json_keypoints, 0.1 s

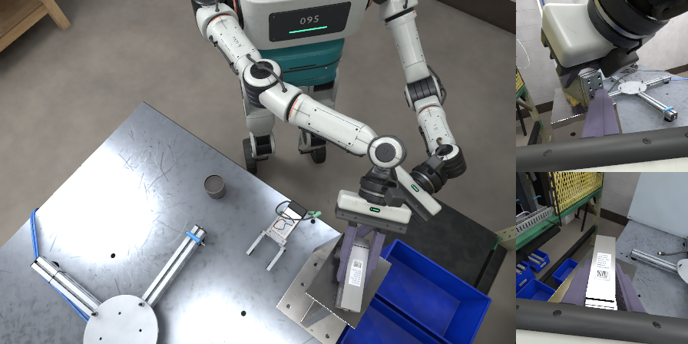R 764 -38 369, 77 -34 -54, -40 -92 0, 36. L 680 0 351, 47 -88 -12, -88 -47 0, 0. Camera 797 -206 1085, -37 2 -93, 16 99 -4
{"right": {"points": [672.0, 2.5, 433.5, 775.6, -12.6, 368.5, 753.1, -63.7, 368.5]}, "left": {"points": [624.2, 105.7, 365.5, 671.2, -4.3, 350.9, 688.9, 5.1, 350.9]}}

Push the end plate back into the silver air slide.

{"right": {"points": [667.7, 0.2, 438.5, 769.4, -19.0, 373.6, 751.1, -61.1, 373.5]}, "left": {"points": [600.9, 128.8, 367.3, 649.2, 19.4, 352.8, 666.7, 29.0, 352.8]}}
